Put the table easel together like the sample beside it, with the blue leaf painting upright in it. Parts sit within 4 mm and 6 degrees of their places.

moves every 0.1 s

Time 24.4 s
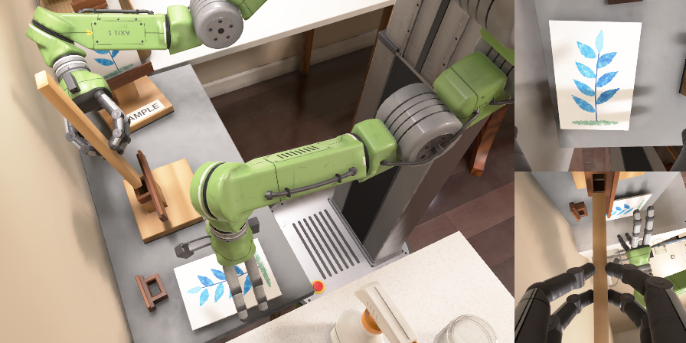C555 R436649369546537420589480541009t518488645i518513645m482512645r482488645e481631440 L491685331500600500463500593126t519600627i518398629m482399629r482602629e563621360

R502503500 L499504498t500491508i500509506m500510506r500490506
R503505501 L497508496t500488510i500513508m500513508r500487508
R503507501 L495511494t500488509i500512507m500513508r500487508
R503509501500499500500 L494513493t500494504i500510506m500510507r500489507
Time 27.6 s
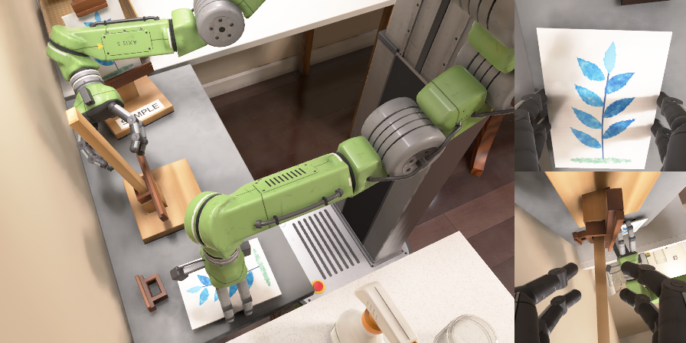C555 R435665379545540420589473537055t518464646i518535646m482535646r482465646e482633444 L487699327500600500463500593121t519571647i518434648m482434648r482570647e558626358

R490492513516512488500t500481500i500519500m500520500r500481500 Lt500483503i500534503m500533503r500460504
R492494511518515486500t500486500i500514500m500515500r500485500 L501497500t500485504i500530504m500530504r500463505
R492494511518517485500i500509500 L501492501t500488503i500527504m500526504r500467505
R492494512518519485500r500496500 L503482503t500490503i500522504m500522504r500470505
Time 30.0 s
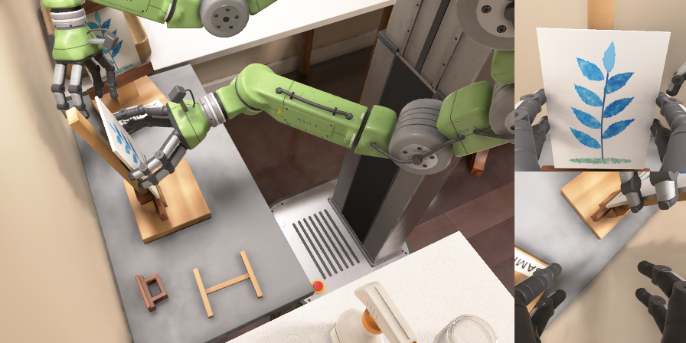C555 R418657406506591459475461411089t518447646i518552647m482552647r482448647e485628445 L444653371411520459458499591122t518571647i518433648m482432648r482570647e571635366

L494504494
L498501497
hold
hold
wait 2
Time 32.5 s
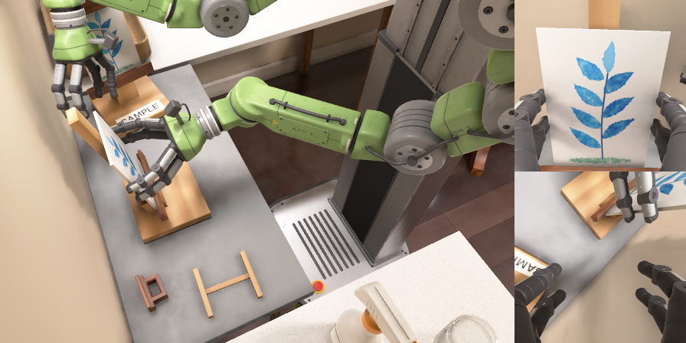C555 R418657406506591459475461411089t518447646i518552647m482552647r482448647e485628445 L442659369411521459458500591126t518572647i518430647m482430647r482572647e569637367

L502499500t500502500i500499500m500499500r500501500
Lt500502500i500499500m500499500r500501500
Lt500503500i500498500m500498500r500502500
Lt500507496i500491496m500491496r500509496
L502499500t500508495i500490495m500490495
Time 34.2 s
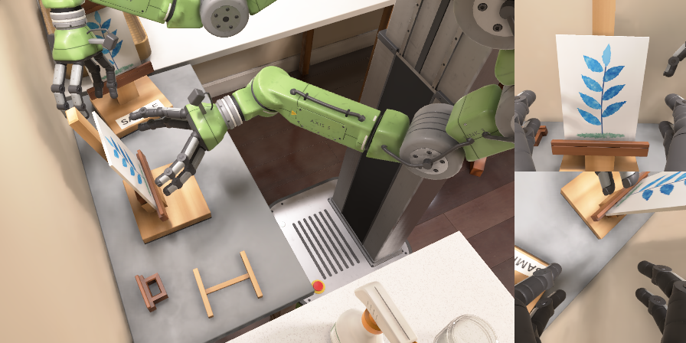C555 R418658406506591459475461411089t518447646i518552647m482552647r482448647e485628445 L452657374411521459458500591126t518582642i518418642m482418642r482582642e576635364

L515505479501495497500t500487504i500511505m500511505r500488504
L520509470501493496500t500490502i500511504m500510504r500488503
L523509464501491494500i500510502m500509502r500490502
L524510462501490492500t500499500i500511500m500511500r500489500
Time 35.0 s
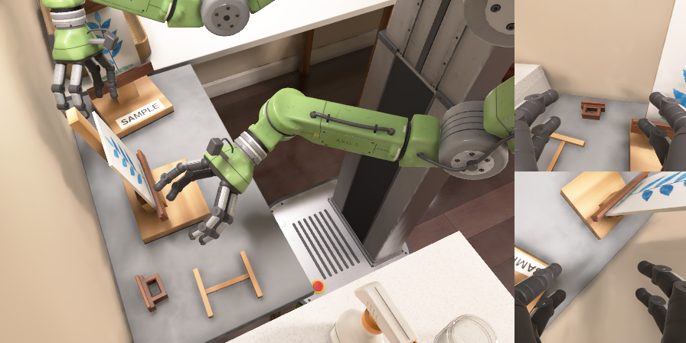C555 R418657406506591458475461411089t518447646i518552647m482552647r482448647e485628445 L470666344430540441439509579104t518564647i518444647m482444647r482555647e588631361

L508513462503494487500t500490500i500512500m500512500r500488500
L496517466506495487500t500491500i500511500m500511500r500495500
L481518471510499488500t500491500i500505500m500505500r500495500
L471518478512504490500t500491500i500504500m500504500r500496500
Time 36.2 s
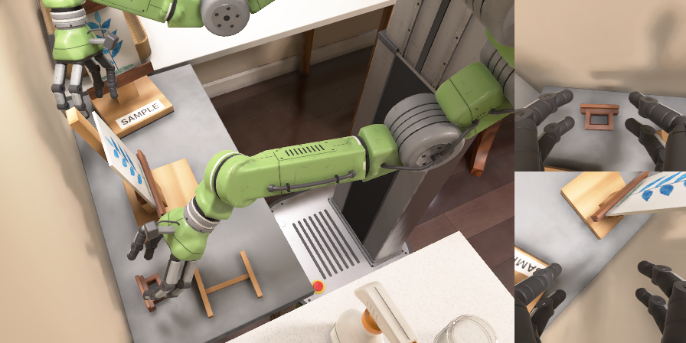C555 R418657406506591459475461411089t518447646i518552647m482552647r482448647e485628445 L454682325438570465452500587065t518541646i518460646m482460647r482540646e568630363

hold
hold
L500503500
L499508499
L497514498
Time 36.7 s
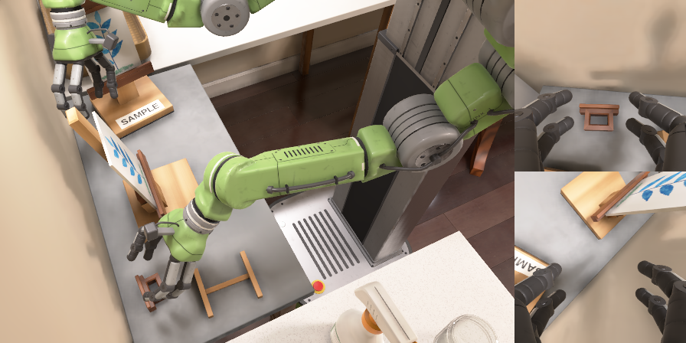C555 R418657406506591459475461411089t518447646i518552647m482552647r482448647e485628445 L453683325437570465452500588066t518541646i518459646m482459647r482541646e567630363

L497519497
L497519498500501501500
L499517499
L501514499
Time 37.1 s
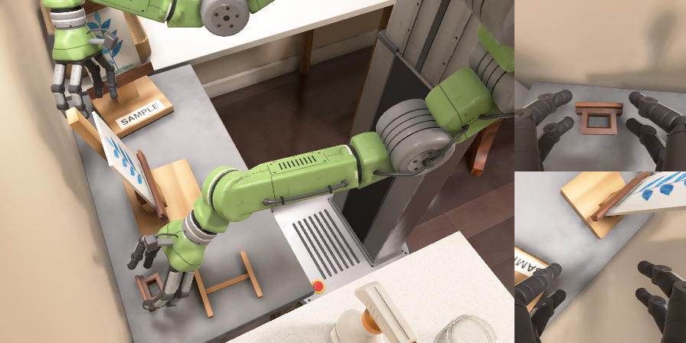C555 R418657406506591459475461411089t518447646i518552647m482552647r482448647e485628445 L452691324437570466452500588066t518541646i518459646m482459647r482541646e565632363

L501512500
L501508500
L501504500
L501501500
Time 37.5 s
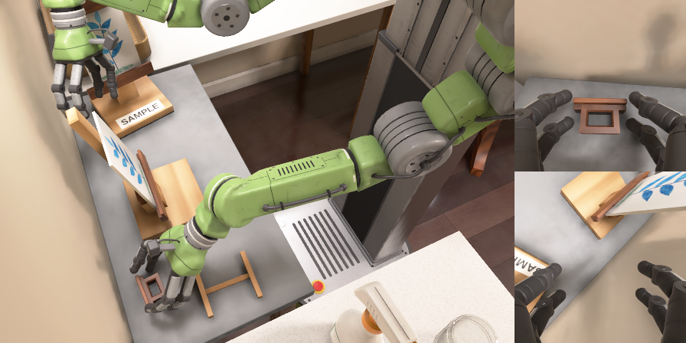C555 R418657406506591459475461411089t518447646i518552647m482552647r482448647e485628445 L452695323437569466452500588066t518541646i518459646m482459647r482541646e565633362

hold
hold
hold
Lm500515500r500486500
Lm500510503r500490503
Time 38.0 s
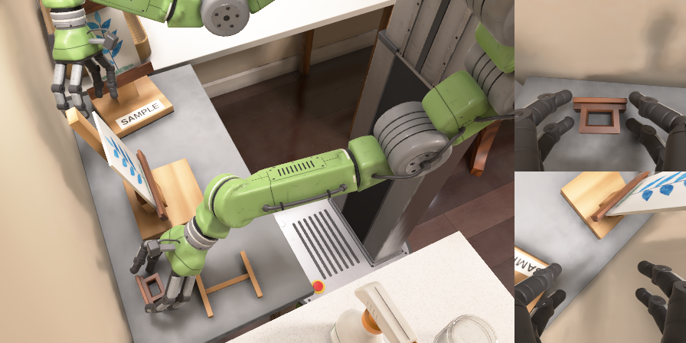C555 R418657406506591459475461411089t518447646i518552647m482552647r482448647e485628445 L452696324437569466452500588066t518541646i518459646m482461647r482539647e565633362

Lm500510502r500490502
Lm500511501r500489501
Lm500513500r500487500
Lm500513500r500487500
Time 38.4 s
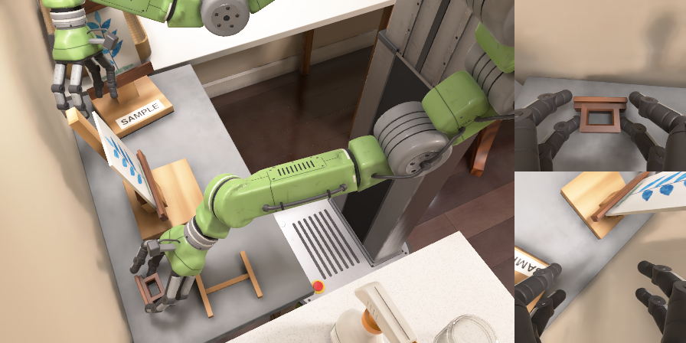C555 R418657406506591459475461411089t518447646i518552647m482552647r482448647e485628445 L452696324437569466452500588066t518541646i518459646m482470649r482531649e565633362

Lm500515499r500486499
Lr500485498
hold
Lm500515497
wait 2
R502496498498503499500 L500500500
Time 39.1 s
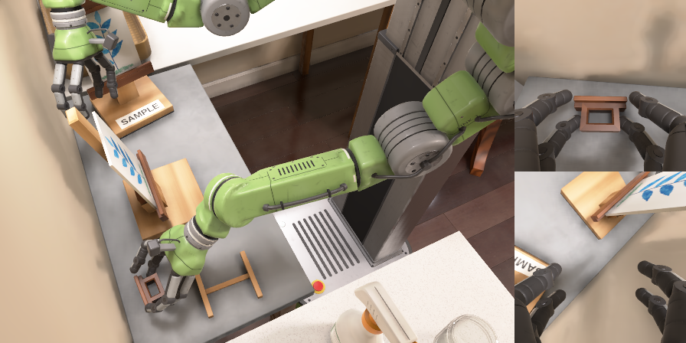C555 R418657406506591458475461412089t518447646i518552647m482552647r482448647e485628445 L452695324437569466452500588066t518541646i518459646m482470651r482530651e565633362

R504491494495507497500 L500497500
R507485490492513493500 L501489501
R509479487489518490500 L502479502499500500500
R510474485487521488500 L505470505495500499500
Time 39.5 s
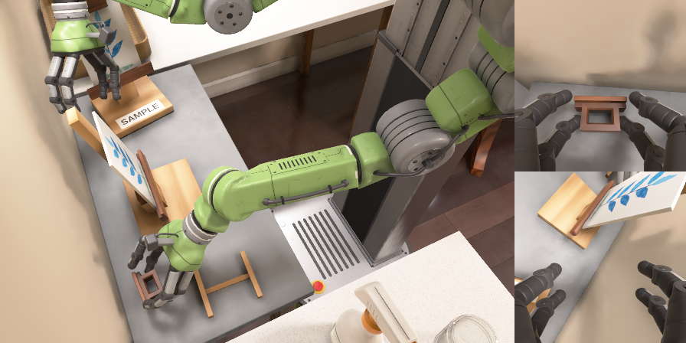C555 R420650400505584446452454425089t518447646i518552647m482552647r482448647e487627446 L452690324437569465452501588066t518541646i518459646m482470651r482530651e566632363

R511473484486521486500 L508465508488499498500
R512472484487520484500 L509464510480497498500
R513472485488520482500 L509465510474497499500
R514471487489519481500 L509466511471496502500
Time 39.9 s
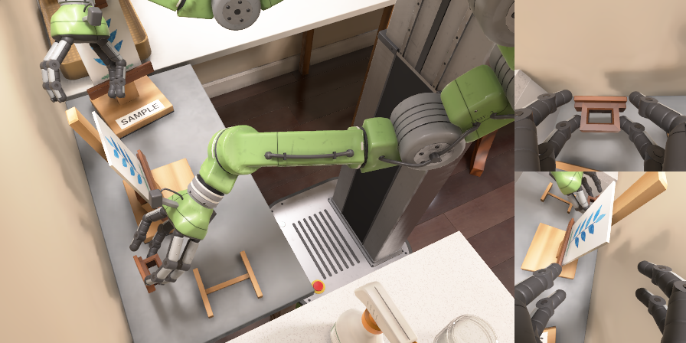C555 R424639394505573431425457449089t518447646i518552647m482552647r482448647e491626448 L456676327440559447450525583066t518541646i518459646m482470651r482530651e570631365

R517471488489518480500 L509467512470496504500
R521469489490518479500 L510470514469497506500
R524468492491517479500 L510472516469498508500
R526466494492516478500 L510473517470499511500
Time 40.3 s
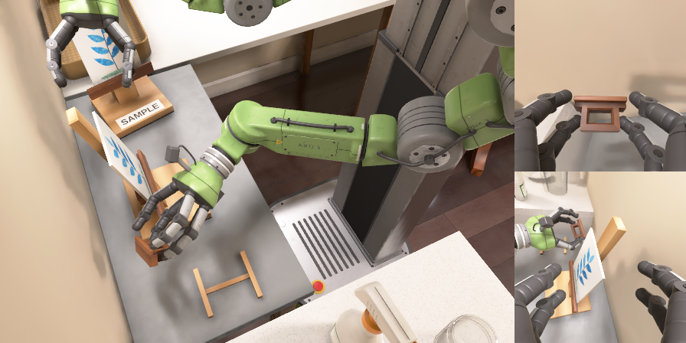C555 R434624389505559420404482481089t518447646i518552647m482552647r482448647e497624449 L460660333439520423443556560066t518541646i518459646m482470651r482530651e572633365

R527465495493516477500e514496502 L509474518471501512500e498506501
R529465495495516476500e515494502 L508475519471503514500e499508501
R530465496496515475500e516491501 L506475520472505515500e498511501
R530464496497514474500e514488501 L506476520472506516500
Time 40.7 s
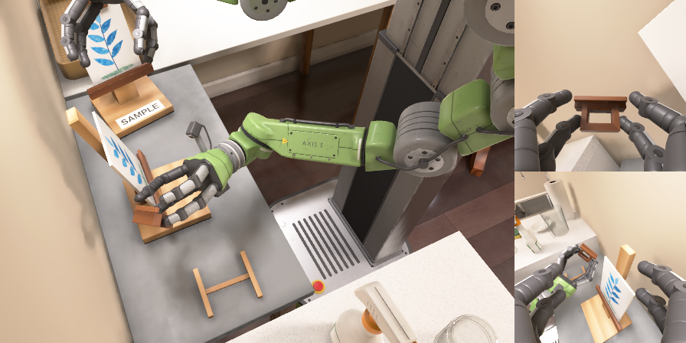C555 R446609387505552415402517505089t518447646i518552647m482552647r482448647e504622450 L462648342436476427433563539066t518541646i518459646m482470651r482530651e572636365

R530463496497513474500e513486501 L506476520473507517500
R530464497498513474500e513485501 L506476519473509517500
R528467498499511476500e511485501 L505476519473510516500
R522475498500508482500e505492500 L505477517474511516500e496504500
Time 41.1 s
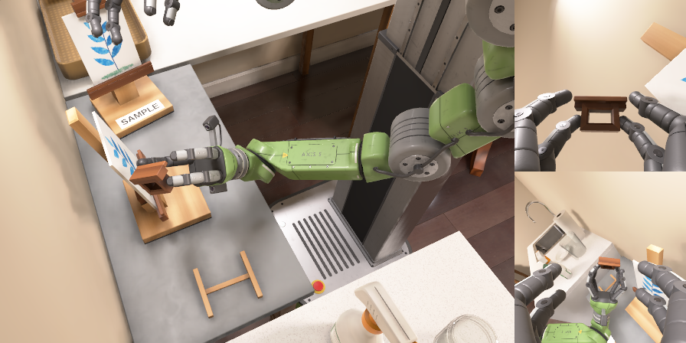C555 R458594386507548413416550521089t518447646i518552647m482552647r482448647e510616450 L465636351438436453422558524066t518541646i518459646m482470651r482530651e571640366

R514484499500505488500 L504478516475512515500
R506492499 L503478515475513514500
R502498500 L502478514475514513500
R501499500500500500500 L501478513475516511500
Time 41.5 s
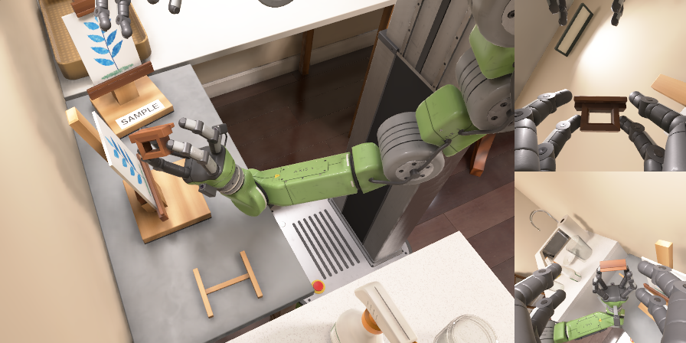C555 R460591386508548412421556524089t518447646i518552647m482552647r482448647e510614450 L466626358448415492416550522066t518541646i518459646m482470651r482530651e567642365

Re498504500 L500477513474517510500
L499475512474517509500
L499474511474517508500
L498474510474517506500
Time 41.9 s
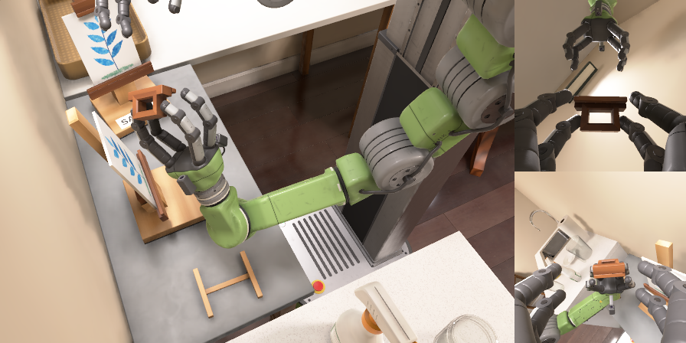C555 R460591386508548412421556524089t518447646i518552647m482552647r482448647e510615450 L466617364460414531416548525066t518541646i518459646m482470651r482530651e560642361

L498474509474517505500
L499475508474516503500
L500478506475515502500
R502500501 L500483504481511501500
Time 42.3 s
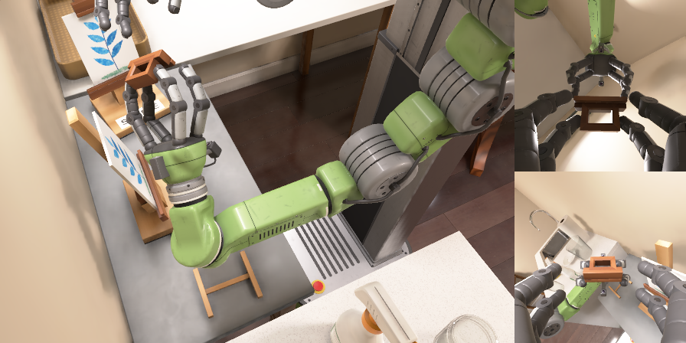C555 R460591385508548412421556524089t518447646i518552647m482552647r482448647e510615450 L465607369477434571420554525066t518541646i518459646m482470651r482530651e551638355

L500489503487507500500
L501495502493503500500
hold
hold
hold
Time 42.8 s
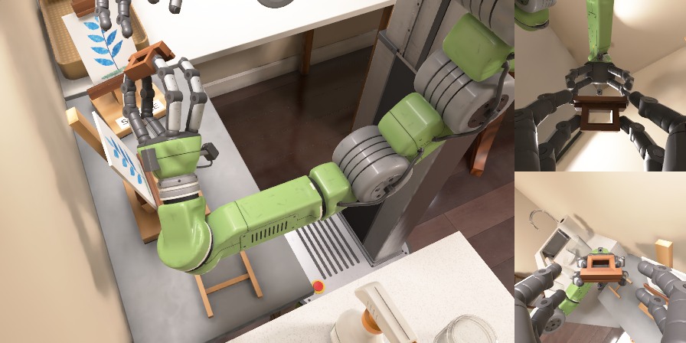C555 R460591386508548412421556524089t518447646i518552647m482552647r482448647e510615450 L465606370480440578421557524066t518541646i518459646m482470651r482530651e548637353

hold
R501501498
R501502495499501500500
R501504491 L501499500
R501505488
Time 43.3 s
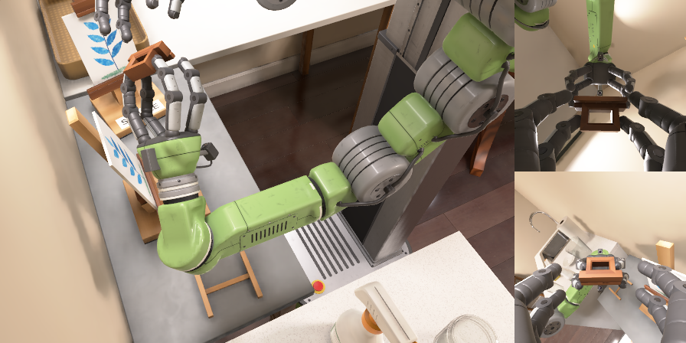C555 R460592383507547412421557524089t518447646i518552647m482552647r482448647e510616450 L465606370480440578421557524066t518541646i518459646m482470651r482530651e548637353

R501506487499501500500
R501506488
R502505489
R502504491500500500500
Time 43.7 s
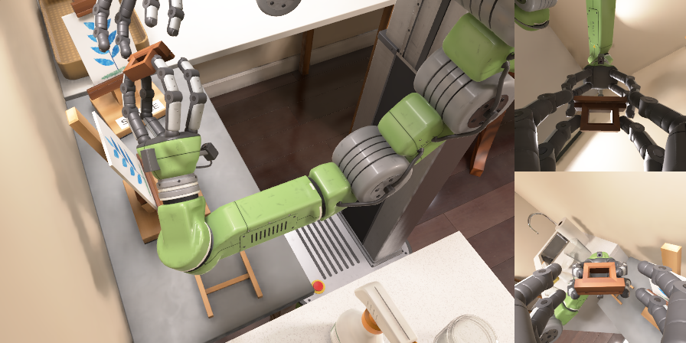C555 R460595378506547412421557524089t518447646i518552647m482552647r482448647e511618448 L465606370480440578421557524066t518541646i518459646m482470651r482530651e548637353

R502504492
R501503493
R502502495
R501502497
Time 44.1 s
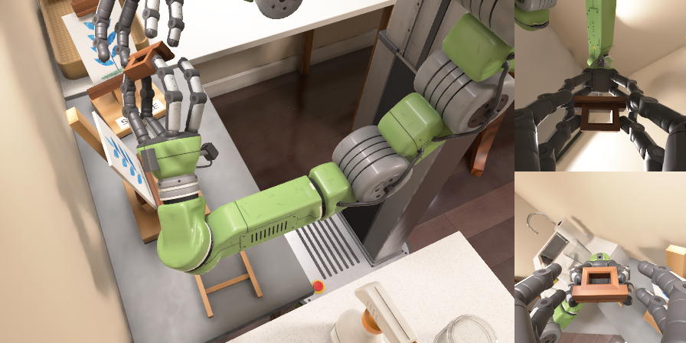C555 R460597375506547412422557524089t518447646i518552647m482552647r482448647e511619447 L465606370480440578421557524066t518541646i518459646m482470651r482530651e548637353

hold
hold
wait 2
Rm500490500r500510500
Rm500481500r500520500
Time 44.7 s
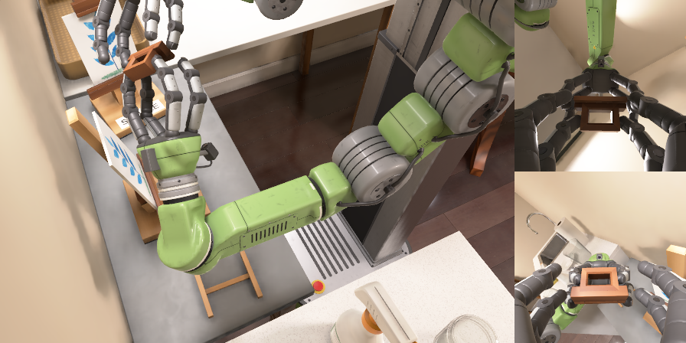C555 R460597374506547412422557524089t518447646i518552647m482548647r482452647e511619447 L465606370480440578421557524066t518541646i518459646m482470651r482530651e548637353

Rm500486502r500514502
Rm500488502r500512502
Rm500490503r500510503
Rr500512502
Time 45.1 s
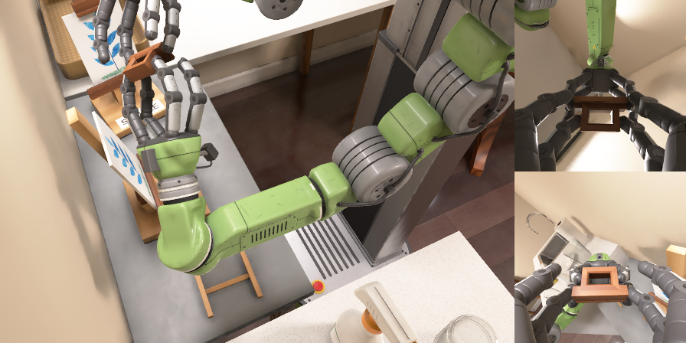C555 R460597375506547412422557524089t518447646i518552647m482540650r482458650e511619447 L465606369480440578421557524066t518541646i518459646m482471651r482530651e548637353

Rm500487501r500513501
hold
Rm500487500
hold
hold
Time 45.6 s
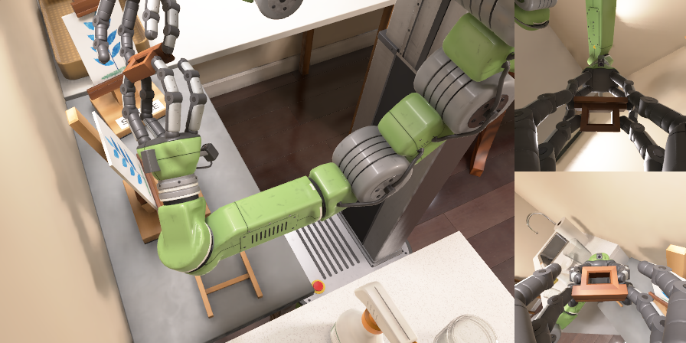C555 R460597375506547412422557524089t518447646i518552647m482540651r482458651e511619447 L465606369480440577421557524066t518541646i518459646m482471651r482530651e548637353

Lm500507499r500492499
Lm500501500r500499500
Lt500501500i500499500m500499500r500501500
L502499501t500502500i500498500m500498500r500502500
L502500500t500503500i500497500m500498499r500502499
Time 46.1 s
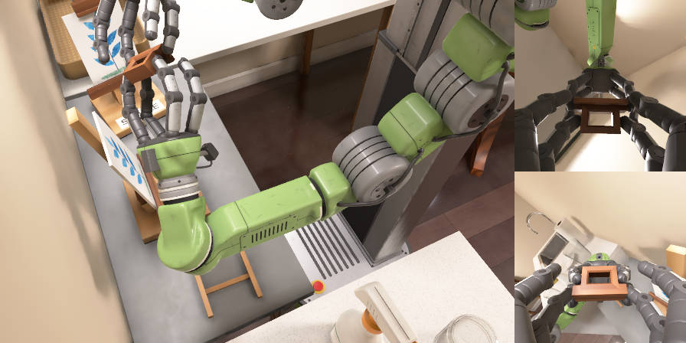C555 R460597374507547412422557524089t518447646i518552647m482540651r482458651e511619447 L465606369480440577421557524067t518542646i518459646m482469651r482532651e548637353

L502501499t500504500i500496500m500497499r500502499
L502504494t500508500i500492500m500493497r500506497
L504508489t500505500i500494500m500492497r500508497
R502499500 L508512486t500502500i500498500m500491497r500510497
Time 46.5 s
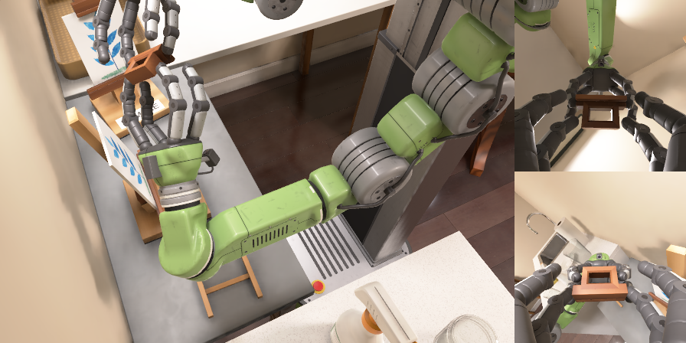C555 R460597374506547412422557524089t518447646i518552647m482540651r482458651e511619447 L466608367480440578421557524081t518549647i518452647m482464649r482537648e547637352

R502499497501501501500 L513513486500501500500t500498500i500502500m500493498r500507498
R501500490504503503500 L521513490t500496500i500504500r500503499
R499501483508507506500 L530512496t500495500i500504500
R495501482512512508500e495499485 L536511500500500501500t500495500i500505500e513506505
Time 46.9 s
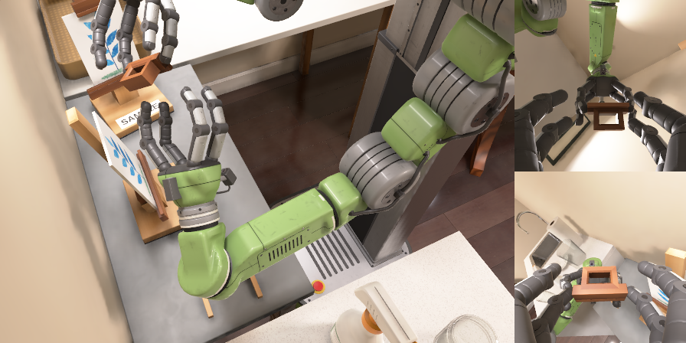C555 R459598370500552415421552532089t518447646i518552647m482540651r482459651e510619445 L474614362480440578421557524075t518545647i518454647m482457647r482543647e553640352

R490501485514517510500 L539510502i500503500m500501500r500499500e527507512
R484502491515520510500 L539509503m500501500
R480505496514521509500 L536509504
R478506499513521509500 L527506503
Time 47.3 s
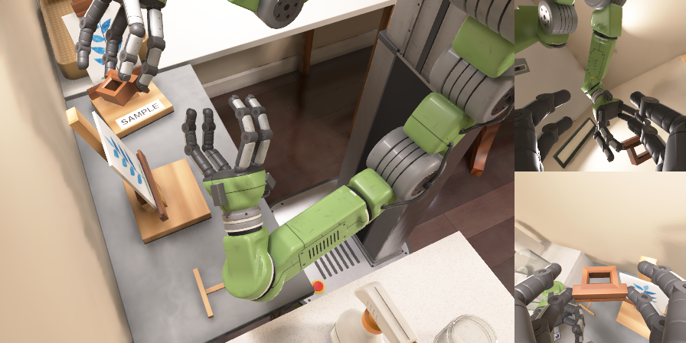C555 R452600366471567431428531561089t518447646i518552647m482540651r482459651e509618437 L490618363480440578421557524069t518542647i518457647m482457647r482543647e565643358

R477508501513521509500 L517504502
R478508501513522509500 L508501502
R479508501512521509500 L502500501500500500500
R481509500510517508500
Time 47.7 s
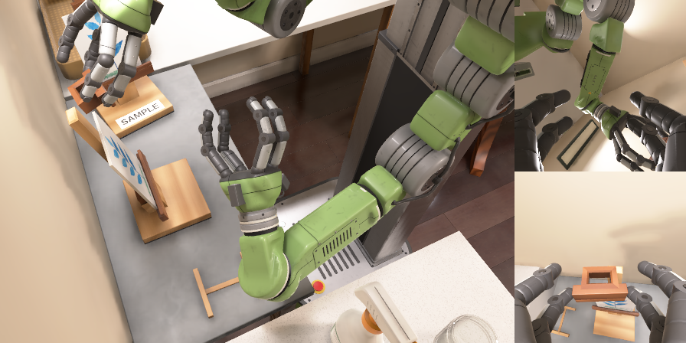C555 R441604366445572458448510585089t518447646i518552647m482540651r482459651e509618429 L494619364480440578421557524069t518542647i518457647m482458647r482543647e568643360

R483510499508512506500 L501499501
R484510497505507503500
R486510496502503501500
R490508497
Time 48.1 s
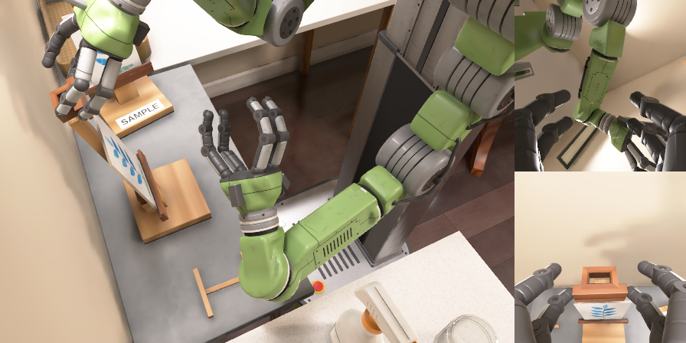C555 R434608365437572470458500591089t518447646i518552647m482540651r482459651e508618425 L494619364480440577421557524069t518542647i518457647m482458647r482543647e568643360

R494505499
R497502500
hold
hold
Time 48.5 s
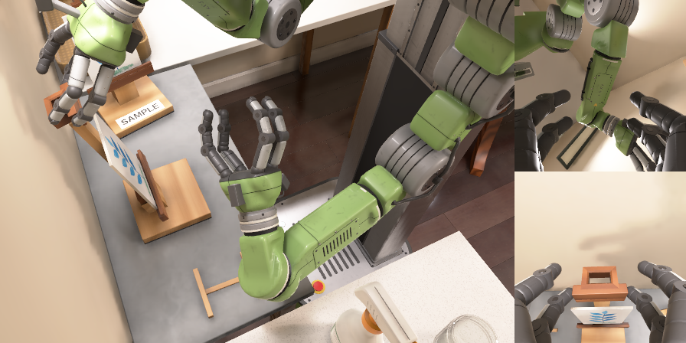C555 R432610364437572470458500591089t518447646i518552647m482540651r482459651e507619425 L494619364480440578421557524069t518542647i518457647m482458647r482543647e568643360

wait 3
R501499502 L501500501
hold
L501500502
hold
hold
R501500501
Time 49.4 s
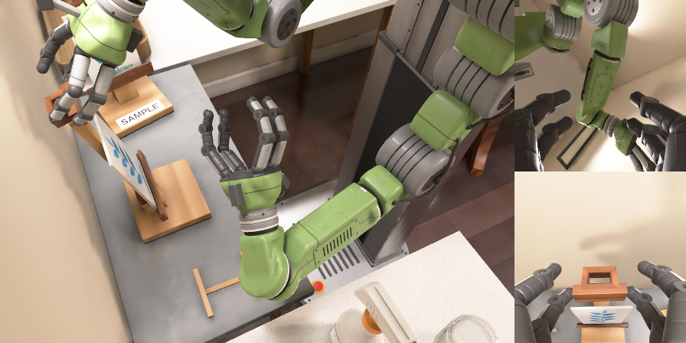C555 R432610365437572470458500591089t518447646i518552647m482540651r482459651e507619425 L494619364480440578421557524069t518542647i518457647m482458647r482543647e568643360

R502501502
R503503503500501501500
R503505503
R503506502
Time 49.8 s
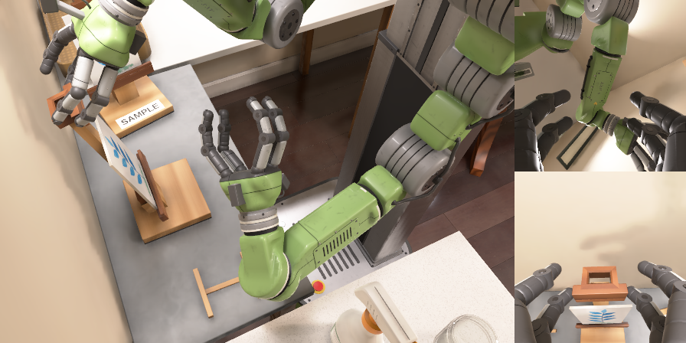C555 R433611365436571471458500591089t518447646i518552647m482540651r482459651e508620426 L494619364480440578421557524069t518542647i518457647m482458647r482543647e568643360

R503507502
R503508502
R503510502
R504513502
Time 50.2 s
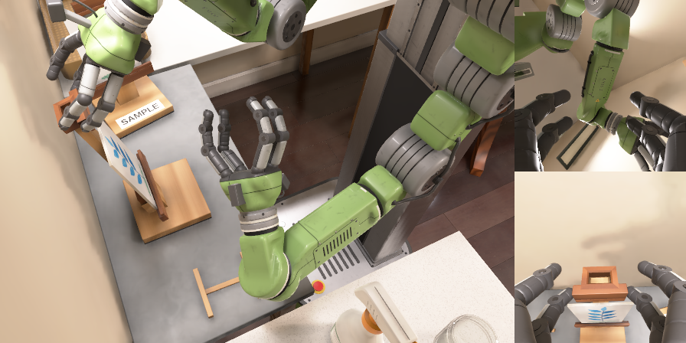C555 R433614366436571471459500591089t518447646i518552647m482540651r482459651e510622427 L494619364480440578421557524069t518542647i518457647m482458647r482543647e568643360

R504516502
R504516502
R504516502500500499500
R504514502501500498500
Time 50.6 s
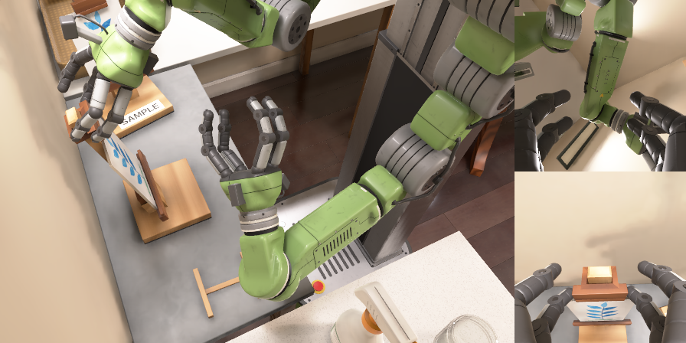C555 R435621366436571471458500591089t518447646i518552647m482540651r482459651e512626430 L494619364480440578421557524069t518542647i518457647m482458647r482543647e568643360

R503513502502500497500
R503511502502500496500
R503510502502500495500
R503508501
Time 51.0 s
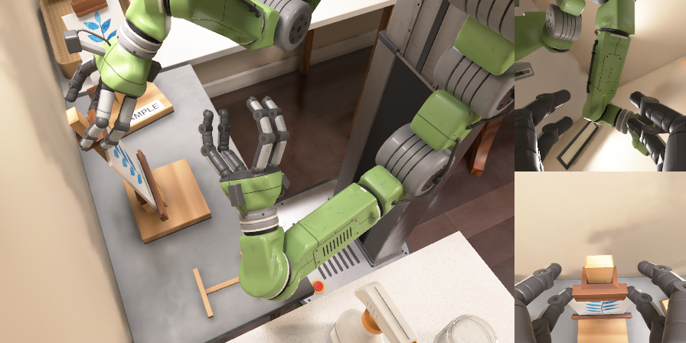C555 R436627367441576473458500591089t518447646i518552647m482540651r482459651e513626431 L494619364480440578421557524069t518542647i518457647m482458647r482543647e568643360

R502506501501500498500
R502505501
hold
hold
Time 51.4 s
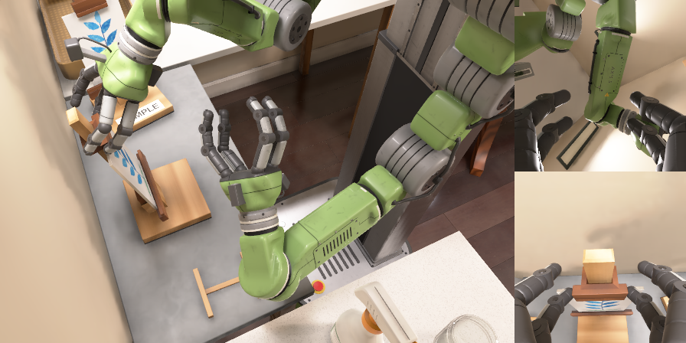C555 R436630367442577474458500591089t518447646i518552647m482540651r482459651e513626431 L494619364480440578421557524069t518542647i518457647m482458647r482543647e568643360

R501500501
hold
hold
hold
hold
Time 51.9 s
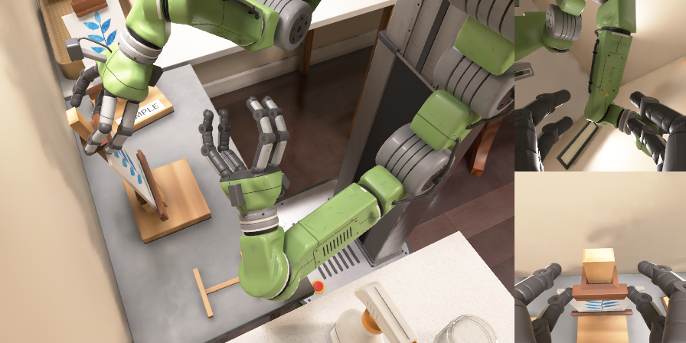C555 R436630367442577474458500591089t518447646i518552647m482540651r482459651e513626431 L494619364480440578421557524069t518542647i518457647m482458647r482543647e568643360

R501499502
hold
hold
hold
Rm500516499r500485499
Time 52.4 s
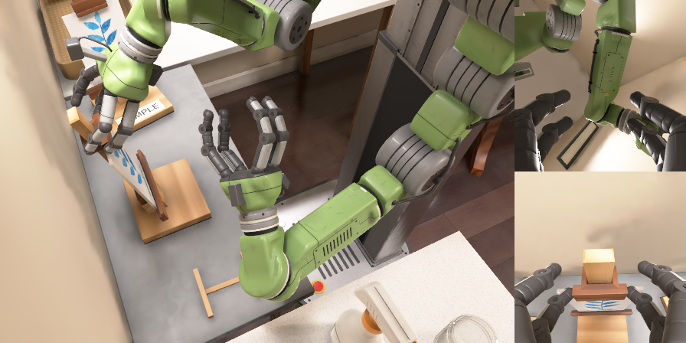C555 R437630367442577474458500591089t518447646i518552647m482540651r482459651e513626431 L494619364480440578421557524069t518542647i518457647m482458647r482543647e568643360

Rm500522498r500480498
Rm500522497r500478497
Rm500511497r500491497
Rm500500498r500501498
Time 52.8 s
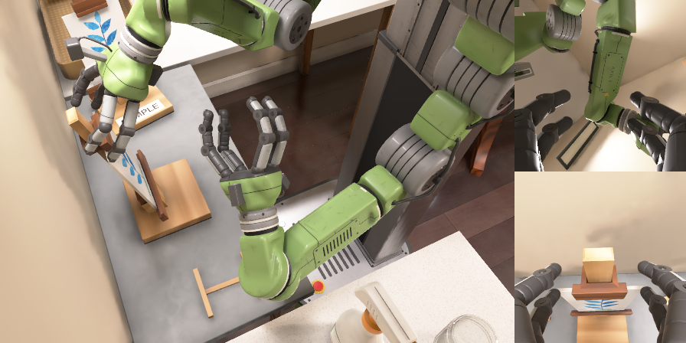C555 R436630367442577474458500591089t518447646i518552647m482561649r482439649e513626431 L494619364480440578421557524069t518542647i518457647m482458647r482543647e568643360

hold
Rm500496499r500505499
Rm500496499
Rm500497499
Rr500501499
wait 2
R503496502
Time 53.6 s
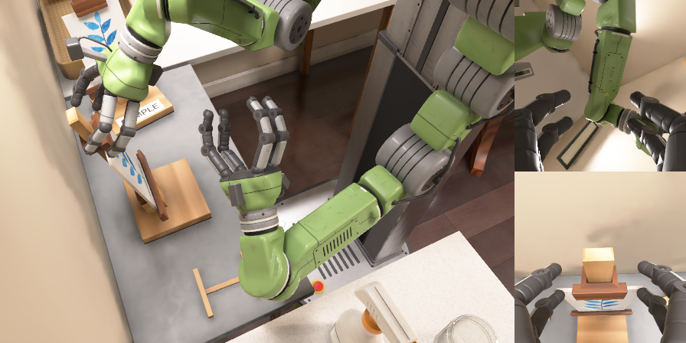C555 R436630367442577474458500591089t518447646i518552647m482554647r482446647e513626431 L494619364480440578421557524069t518542647i518457647m482458647r482543647e568643360

R506493503
R512488505
R518485508e505500501 Le499499500
R526487512
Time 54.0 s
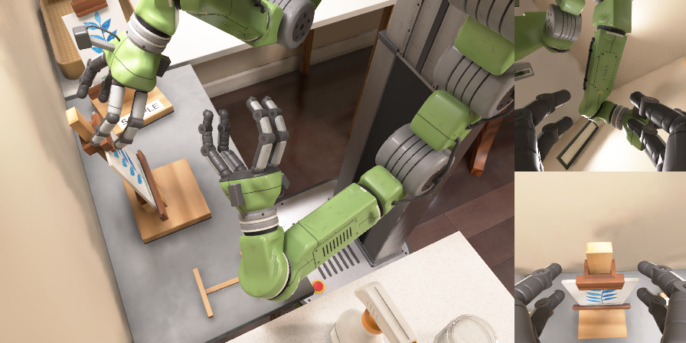C555 R441625369442577474458500591089t518447646i518552647m482554647r482446647e515626432 L494619364480440578421557524069t518542647i518457647m482458647r482543647e568643360

R531491515
R528495514
R521498511
R511500506
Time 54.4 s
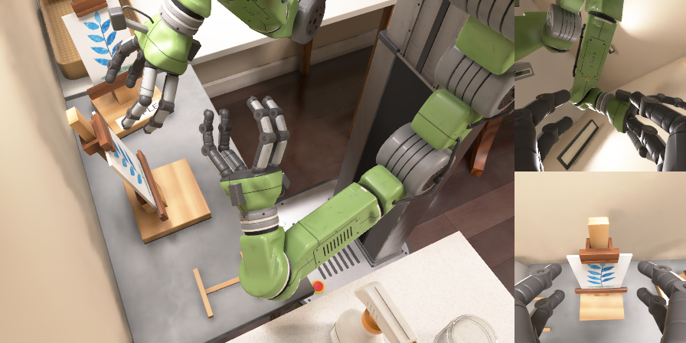C555 R452623374442577474458500591089t518447646i518552647m482554647r482446647e521627437 L495619364480440578421557524069t518542647i518457647m482458647r482543647e568643360

L500500500
R501500500
hold
hold
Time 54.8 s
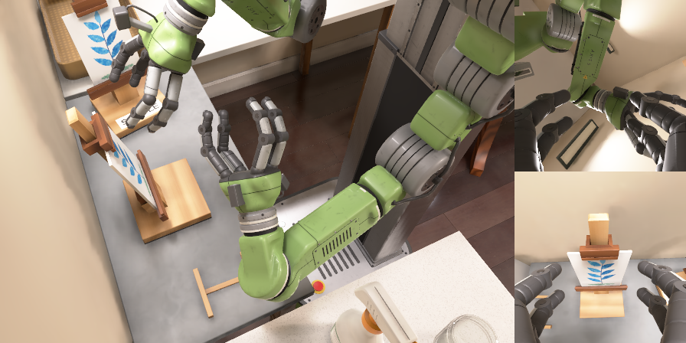C555 R453623374442577474458500591089t518447646i518552647m482554647r482446647e521627438 L494619364480440578421557524069t518542647i518457647m482458647r482543647e568643360

hold
hold
R501500501
R501500501
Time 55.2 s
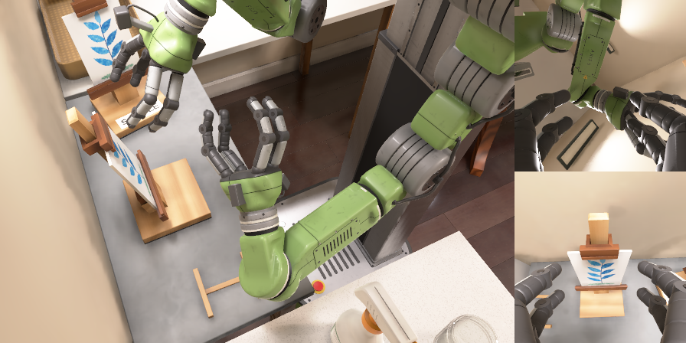C555 R453623375442577474458500591089t518447646i518552647m482554647r482446647e521627438 L495619364480440578421557524069t518542647i518457647m482458647r482543647e568643360

hold
hold
hold
hold
